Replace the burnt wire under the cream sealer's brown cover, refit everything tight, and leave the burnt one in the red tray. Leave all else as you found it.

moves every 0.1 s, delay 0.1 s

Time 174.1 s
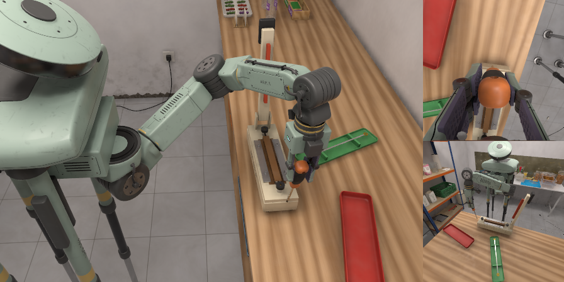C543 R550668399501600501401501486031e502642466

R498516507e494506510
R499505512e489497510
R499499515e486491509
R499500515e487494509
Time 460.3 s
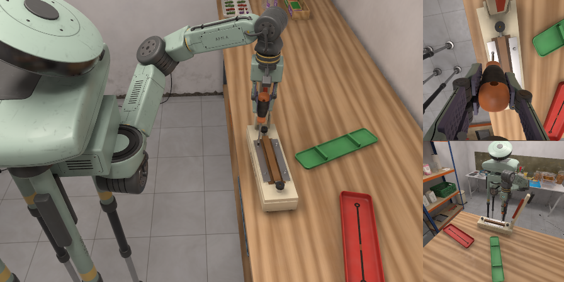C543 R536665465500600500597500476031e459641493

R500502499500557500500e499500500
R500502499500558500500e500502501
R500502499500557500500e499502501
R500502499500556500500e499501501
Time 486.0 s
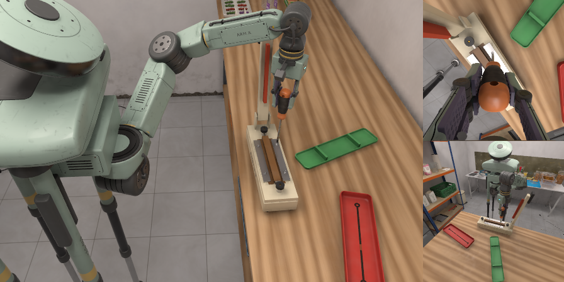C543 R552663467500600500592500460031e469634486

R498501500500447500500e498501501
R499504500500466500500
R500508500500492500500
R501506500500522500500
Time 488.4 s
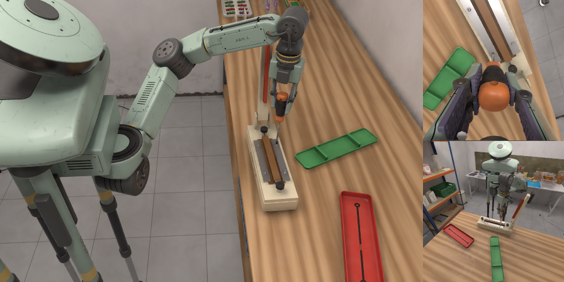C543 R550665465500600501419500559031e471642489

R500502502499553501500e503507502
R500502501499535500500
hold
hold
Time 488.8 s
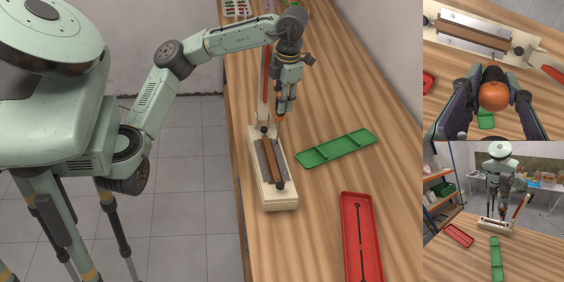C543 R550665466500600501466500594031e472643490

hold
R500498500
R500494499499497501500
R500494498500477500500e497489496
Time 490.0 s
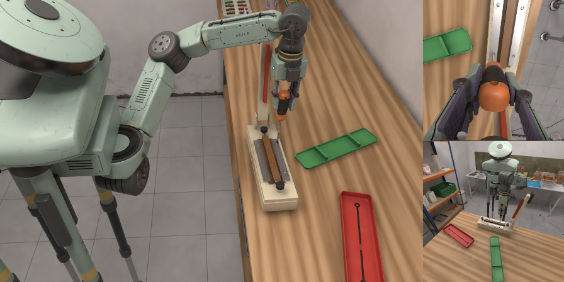C543 R551663465500600500404500473031e469634486

R502500500500444500500e501499499
R502500501500443500500e503503500
R502500501500443500500
R502500502500445500500e501500500
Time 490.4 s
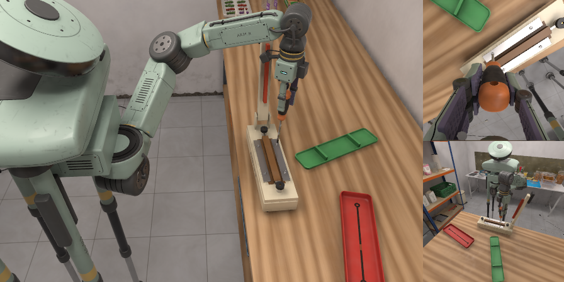C543 R552663465500600500458500409031e470635486

R501499502500444500500
R500500502500444500500e500501501
R500500503500442500500
R500500503500443500500e500502501
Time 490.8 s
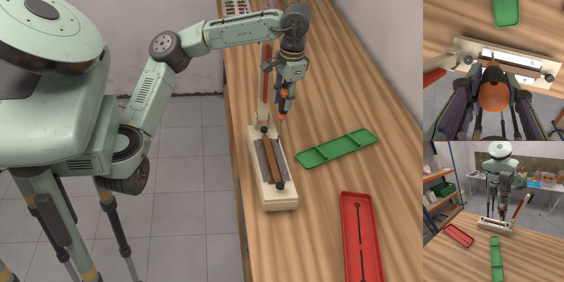C543 R552663466500600500540500409031e470634486

R499499502500443500500
R498500501500443500500e499503502
R498500502500444500500e500504502
R498500501500444500500e500503502
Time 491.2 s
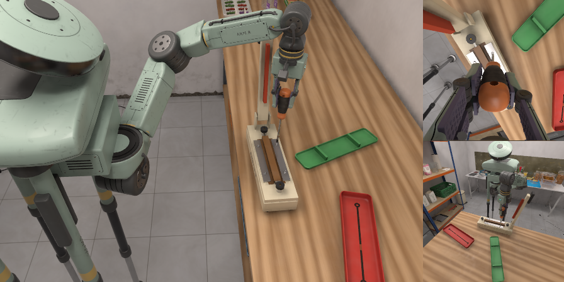C543 R551663467500600500596500471031e469634486

R498500501500448500500
R498504500500466500500
R499508500500492500500
R501506500500522500500
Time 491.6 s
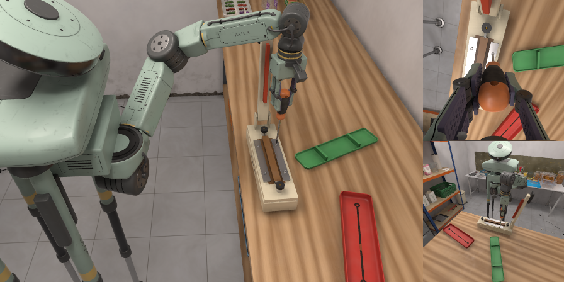C543 R551664467500600500595500530031e468634486

R502502500500545500500e506510503
R503502500500555500500e506509502
R502502499500558500500
R502502498500558500500e509514504
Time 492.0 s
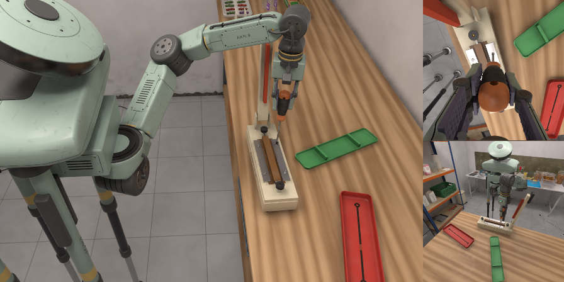C543 R551665467500600500590500457031e471640488

R502502498500558500500
R501502498500557499500e503503501
R501502498500558499500e500502501
R500502498499557499500e498500501
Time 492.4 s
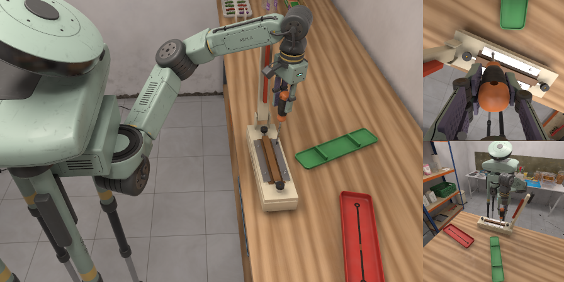C543 R552665466499600500525500403031e473642489

R500502498500557500500e499501501
R500502498500558499500e496499501
R499502498499557500500e498501501
R499502498499557500500e499503502
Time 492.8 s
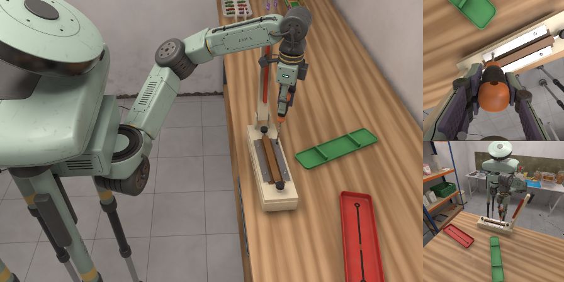C543 R551665465500600501453500412031e473641488

R499502498499558500500e498502502
R498502499499558500500e497502502
R498502500499558500500e496502502
R498502500499557500500e500504502
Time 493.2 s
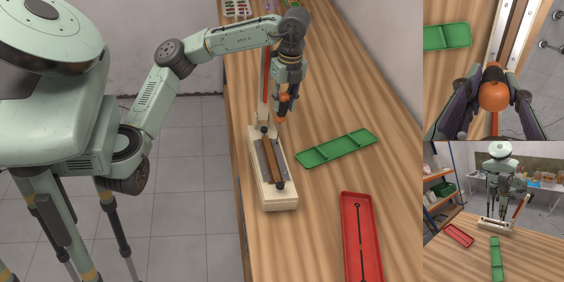C543 R550665465500600501402500478031e472642489

R498502501499557500500e497501502
R498502501499557500500e498502502
R499502501499557500500e498500501
R500502502499558501500e500502501
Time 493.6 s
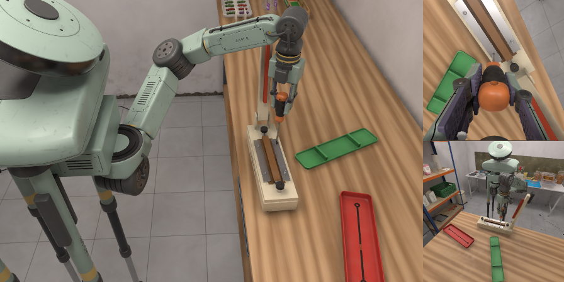C543 R550665465500600501419500559031e471642489

R500502502499554501500e498499500
R500502501499535500500
hold
R500502500
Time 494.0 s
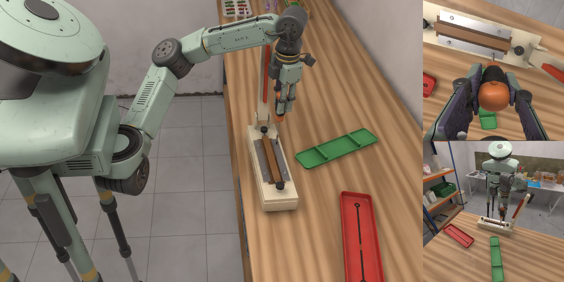C543 R549665466500600500468500595031e471642489

hold
R500501500
R500498499
R500494499500497501500e500492496
R500493498500477500500e497487495
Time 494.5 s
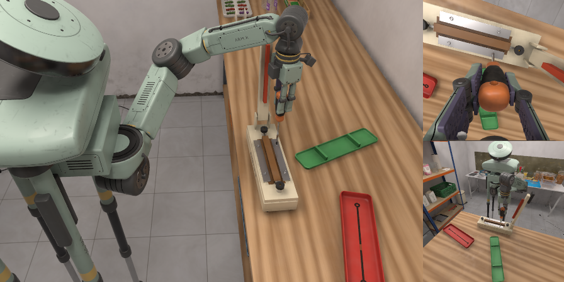C543 R550665466500600500468500595031e471642489

R500496498500455500500e493484494
R501499498500445500500e492483493
R501500498500443500500e498493497
R502499498500444500500
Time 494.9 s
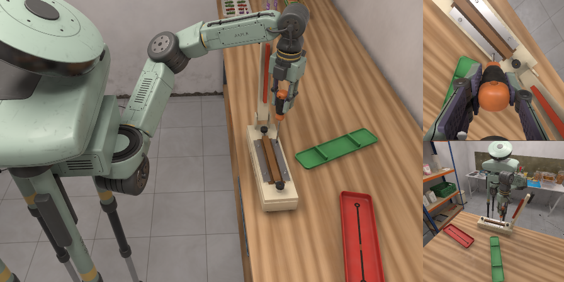C543 R550663465500600500416500554031e469635487

R502500499500444500500e503502500
R502500499500444500500
R503500499500443500500e501500499
R503499501500443500500
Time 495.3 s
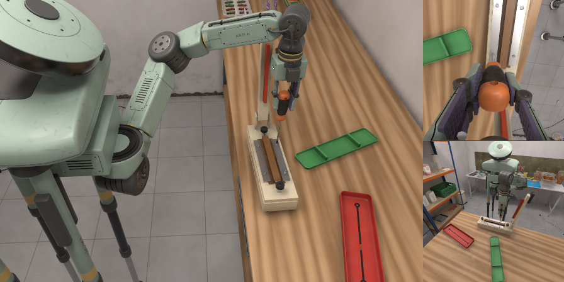C543 R551663464500600500404500473031e469635486

R503500501500444500500e502499499
R502500501500444500500
R502500502500442500500e501501500
R501499502500444500500
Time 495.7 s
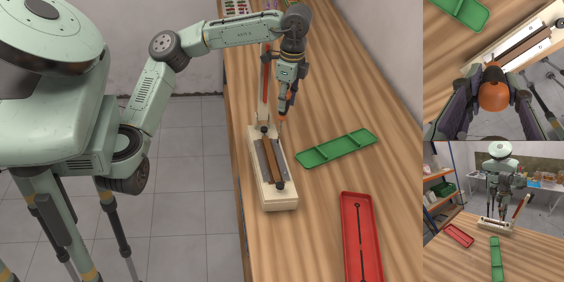C543 R552663465500600500458500409031e470634485

R501500502500444500500e501503501
R500500503500443500500
R500500503500444500500e500502501
R499499503500444500500e500503502
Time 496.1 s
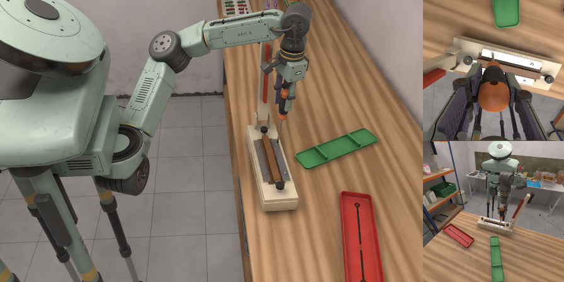C543 R552663466500600500541500409031e470634485

R499500502500444500500e499502501
R498500502500444500500e499499500
R498500501500444500500e498500501
R497500501500444500500e499503502
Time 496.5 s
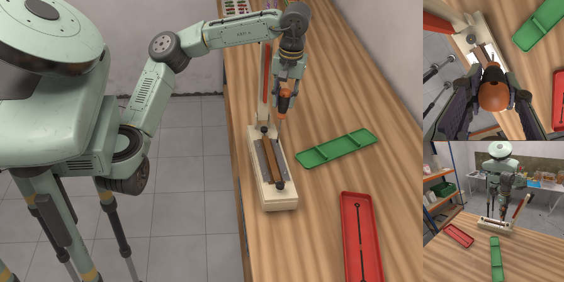C543 R551663467500600500596500471031e469635486

R497500501500447500500
R499504500500467500500
R500507500500493500500
R501506500500522500500
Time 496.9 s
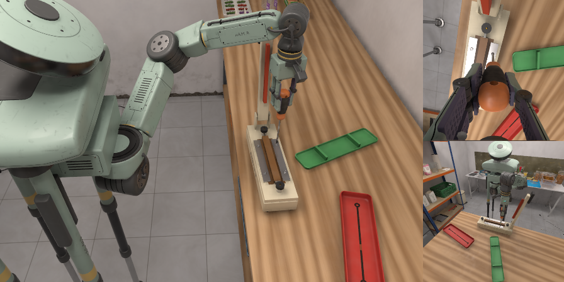C543 R551665467500600500595500530031e468634486

R502503500500545500500e507512505
R503502499500556500500e508511504
R503502499500558500500
R502502499500556500500e508516504
